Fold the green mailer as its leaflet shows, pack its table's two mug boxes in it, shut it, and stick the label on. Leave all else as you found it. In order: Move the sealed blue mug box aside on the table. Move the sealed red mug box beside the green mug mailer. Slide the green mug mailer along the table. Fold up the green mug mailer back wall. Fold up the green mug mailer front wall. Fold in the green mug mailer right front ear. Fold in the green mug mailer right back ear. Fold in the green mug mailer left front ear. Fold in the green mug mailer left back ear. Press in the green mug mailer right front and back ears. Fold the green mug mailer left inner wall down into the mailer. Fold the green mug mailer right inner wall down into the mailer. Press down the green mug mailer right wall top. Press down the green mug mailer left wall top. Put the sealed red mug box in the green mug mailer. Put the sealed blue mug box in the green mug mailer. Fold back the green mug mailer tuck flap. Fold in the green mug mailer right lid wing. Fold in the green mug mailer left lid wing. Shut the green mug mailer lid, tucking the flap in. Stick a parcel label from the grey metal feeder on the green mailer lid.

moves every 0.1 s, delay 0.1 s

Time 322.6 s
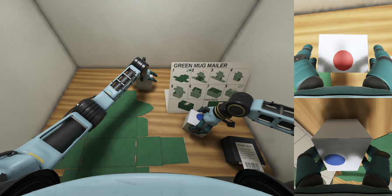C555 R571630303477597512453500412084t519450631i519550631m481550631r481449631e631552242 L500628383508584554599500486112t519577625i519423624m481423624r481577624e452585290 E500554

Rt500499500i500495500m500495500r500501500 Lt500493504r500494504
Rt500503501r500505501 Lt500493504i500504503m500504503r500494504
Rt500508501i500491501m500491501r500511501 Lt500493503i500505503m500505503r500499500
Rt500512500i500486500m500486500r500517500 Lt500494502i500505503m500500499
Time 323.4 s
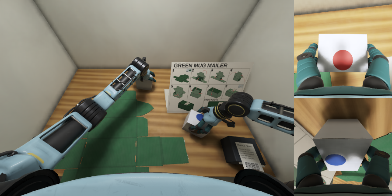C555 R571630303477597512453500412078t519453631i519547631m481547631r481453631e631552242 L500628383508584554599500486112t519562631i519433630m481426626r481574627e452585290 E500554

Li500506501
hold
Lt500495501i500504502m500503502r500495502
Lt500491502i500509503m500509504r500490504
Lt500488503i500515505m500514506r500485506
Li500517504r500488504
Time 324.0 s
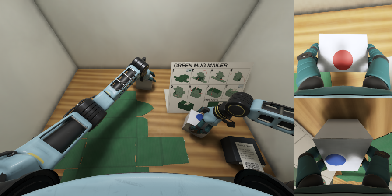C555 R571630303477597512453500412078t519453631i519547631m481547631r481453631e631552242 L500628383508584554599500486108t519561631i519437631m481428627r481570628e452585290 E500554

Lm500509503r500492503
Lm500507503
Li500513503
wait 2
R499493499 L499494499
R499485499 L499486498t500490502i500514503
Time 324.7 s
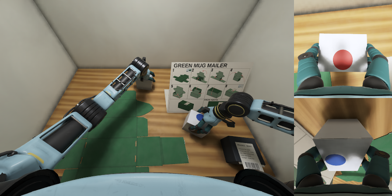C555 R571630303477597512453500412078t519453631i519547631m481547631r481453631e631552242 L500628383507584554599500486106t519561632i519438632m481430628r481568629e452585290 E500554

R499470499 L499472499e496491506
R499457499 L499463498
R499448498 L499468498
R499445498
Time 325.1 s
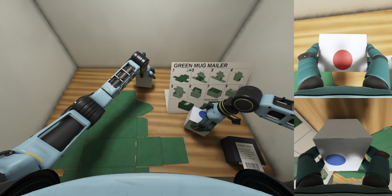C555 R571619303477597512453500412078t519453631i519547631m481547631r481453631e631550239 L500619382508584554599500486106t519560632i519438632m481430628r481568629e450583291 E500554

R499445499
R499448500
R499463499 Lm500506502r500495502
R499480499
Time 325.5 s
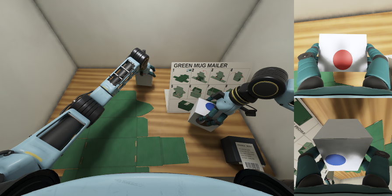C555 R571601303477597512453500412078t519453631i519547631m481547631r481453631e631548236 L500616383508584554599500486106t519560632i519438632m481430628r481568629e450582292 E500554

hold
hold
hold
B499500500
B492500500
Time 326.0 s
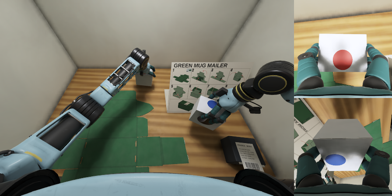C555 R571599303477597512453500412078t519453631i519547631m481547631r481453631e631548237 L500616382508584554599500486106t519560632i519438632m481431628r481568629e450582292 E500554

B479500500
B464501500
B452501500
B444501501
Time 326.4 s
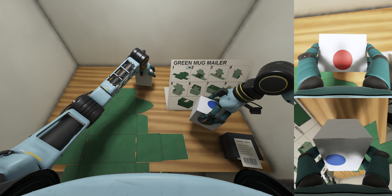C555 R571599301477597511453499412078t519453631i519547631m481547631r481453631e631547231 L500617381508584554599500486106t519560632i519438632m481431628r481568629e449582286 E500554

B442501501
B444501500
B449501500
Li500515503m500505502r500496501 B459500500
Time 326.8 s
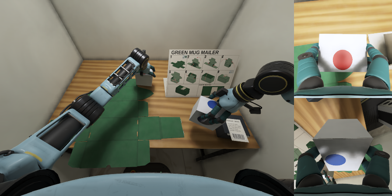C555 R571598303477597512453500412078t519453631i519547631m481547631r481453631e631548235 L500616383508584554599500486106t519560632i519438632m481431628r481568629e450582290 E500554

B472500500
B487500500
hold
hold
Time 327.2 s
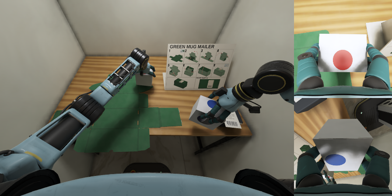C554 R571598304477597512453500412078t519453631i519547631m481547631r481453631e631548239 L500616384508584554599500486106t519560631i519438632m481431628r481567629e450582294 E500554

hold
hold
hold
hold
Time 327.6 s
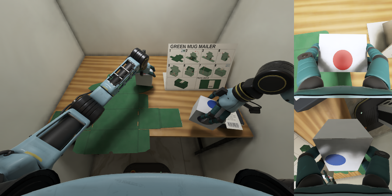C555 R571599302477597511453500411078t519453631i519547631m481547631r481453631e631548236 L500617382508584554599500486106t519560631i519438632m481431628r481567629e450582291 E500554

hold
hold
R514499514500510500500 L476499497500499500500t500489503i500516504m500504502
R528499529500520500500 L453498495
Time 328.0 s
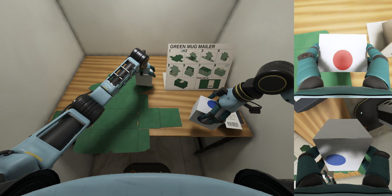C555 R571599303477597512453500412078t519453631i519547631m481547631r481453631e631548237 L500616383508584554599500486106t519560631i519438632m481431628r481567629e450582292 E500554

R539499540500528500500 L435499494500498500500
R541499543501530499500 L430500494500498500500
R542500544501530499500 L430500495500497500500e455509487
R543500544501530499500 L431499494500497500500e456505486
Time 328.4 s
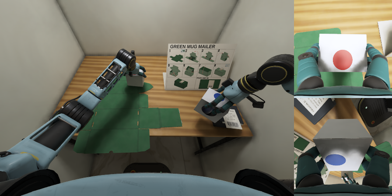C555 R584599317482597518428499431078t519453631i519547631m481547631r481453631e631548240 L479617381507584554599500488106t518560632i519438632m481430628r481567629e433588287 E500554

R543499544501530499500 L431499494500497500500e459502485
R543499545501531499500 L431499494e462501484
R543499545501531499500 L431500494500498501500e464499484
R542501544501531499500 L431499495500497501500
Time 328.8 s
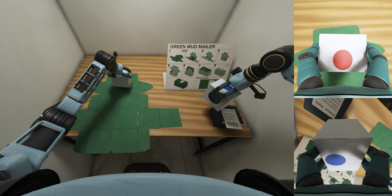C555 R597600331488597523410499456078t519453631i519547631m481547631r481453631e630548246 L458617380505584554600499491106t518560632i519438632m481430628r481567629e422589282 E500554

R540507542501529499500 L431499495
R536517538501526499500 L431499494500497500500
R526533527501519499500 L431499494500497500500
R515548515501511499500 L431499494500497500500
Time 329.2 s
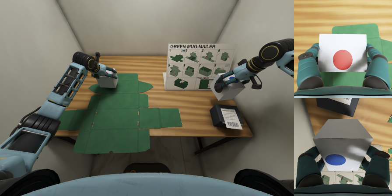C555 R612602346497597525401499490078t519453631i519547631m481547631r481453631e627549256 L434617378504584554600500494106t518560632i519438632m481430628r481567629e411588276 E500554

R506557505501505499500 L431499494500497500500
R502558500e494512510 L432499494e479488490
R500544498 L432499494500497501500
R499528498 L434501494500497501500
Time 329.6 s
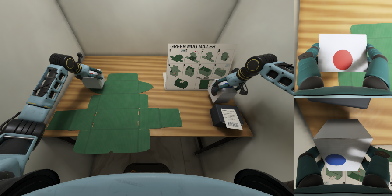C555 R616623351500597525400500500078t519453631i519547631m481547631r481453631e625554262 L408618376502584554600499497106t518560632i519438632m481430628r481567629e401584270 E500554

R499515498 L442511494
R499510499 L454521495500498500500
L471523496
R500502499 L487518498
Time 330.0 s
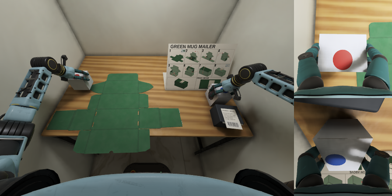C555 R616630351500597526400500500078t519453631i519547631m481547631r481453631e625555263 L388622375501584554600499500106t518560632i519438632m481430628r481567629e399583269 E500554

L497513498
R500500498 L500509499
L501506498
hold
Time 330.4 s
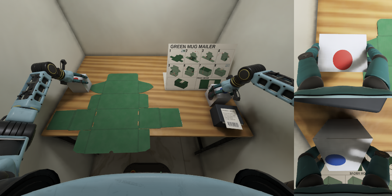C555 R616630351500597526400500500078t519453631i519547631m481547631r481453631e624555263 L386627375500584554600499500106t519560632i519438632m481430628r481567629e399584269 E500554

hold
L500503500500500501500
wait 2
R499501500t500506500i500489500m500489500r500510500 Lt500492502i500513503m500503501r500498501
Rt500502500i500496500m500496500r500503500 Lt500497500i500504501m500501500r500499500
Rt500499500i500501500m500501500r500499500 Lt500501500i500499500m500499499r500501500
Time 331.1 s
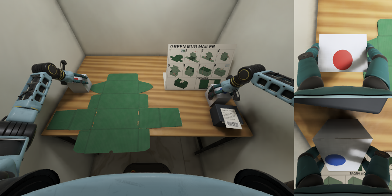C555 R616630351500597526400500500079t519452631i519547631m481547631r481452631e624556263 L386627375500584555600499500107t519561632i519438632m481430628r481568628e399584270 E500554

Rt500497500i500504500m500504500r500497500 Lt500503500i500497499m500497498r500503500
Rt500496500i500506500m500506500r500496500 Lt500505500i500495498m500495497r500505499
Rt500486500i500516500m500516500r500486500 Lt500520489i500483489m500480487r500516490
Rt500488500i500513500m500513500 L501500499t500528483i500472482m500475483r500524484
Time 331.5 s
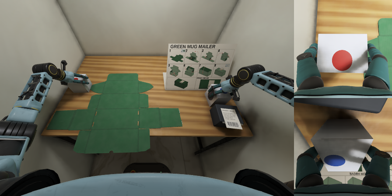C555 R616630351500597526400500500087t519448631i519551631m481551631r481448631e624556263 L386628375500584554600500500112t519565631i519433630m481425625r481572627e400584270 E500554

Rt500492500i500509500m500509500r500491500 Lt500521487i500478487m500480486r500519487
Ri500502500m500502500 Li500489493m500491494r500508494
Lt500501499m500501501r500499500
R500496499r500501500 L500497499m500507506r500499501
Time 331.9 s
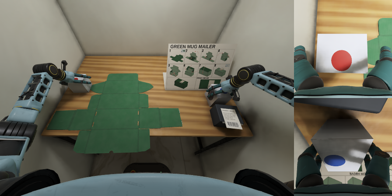C555 R616630351500597526400500500109t519438631i519562631m481562631r481437631e624556263 L386628375500584554600500500112t519589617i519411617m481404612r481588617e400584269 E500554

R500483499 L500484499
R500467499 L500468499r500501499
R500456499 L500456498
R500452499 L499452498
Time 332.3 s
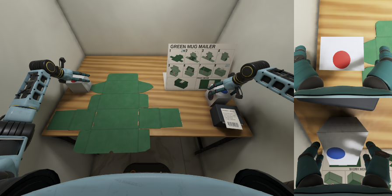C555 R616624351500597526400500500108t519438631i519562631m481562631r481438631e625554262 L387621375500584554600500500112t519587618i519411617m481411617r481589617e399583269 E500554

R500452499 L500452499
R500455499 L500454499
R499469499 L500468499
R499484499 L500483499
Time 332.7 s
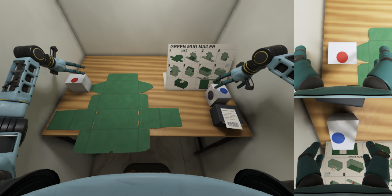C555 R616607351500597526400500500108t519438631i519562631m481562631r481438631e626551260 L386605375500584555600500500112t519587618i519411617m481411617r481587618e397578271 E500554

hold
hold
hold
hold
hold
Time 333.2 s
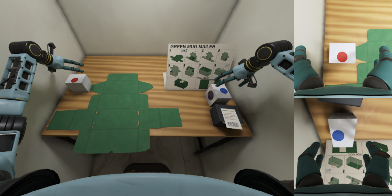C555 R616605351500597526400500500108t519438631i519562631m481562631r481438631e626550260 L386603375500584554600500500112t519587618i519411617m481411617r481587618e397577272 E500554

hold
R501500499 L501500499
hold
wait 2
L499515499e500502499
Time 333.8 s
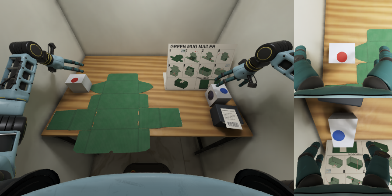C555 R616605351500597526400500500108t519438631i519562631m481562631r481438631e626550260 L387603375500584554600500500112t519587618i519411617m481411617r481587618e397577272 E500554

L498531500
L498543501
L499546501
L499547500
